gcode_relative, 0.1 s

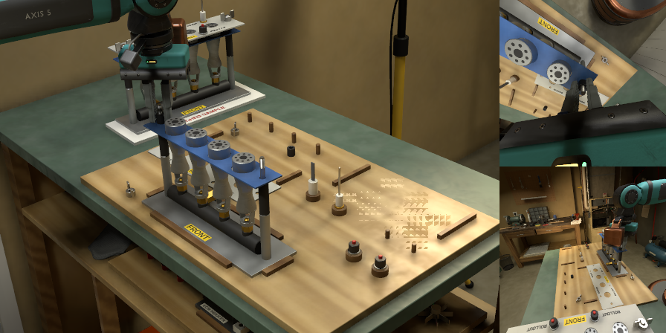R 605 88 1034, 0 0 -100, -85 52 0, 15. Camera 218 -1101 1608, 37 79 -48, 89 -44 -5

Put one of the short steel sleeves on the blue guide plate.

G91 G1 X0.0 Y0.0 Z0.0 A-0.2 B-0.1 C0.0 S29.8
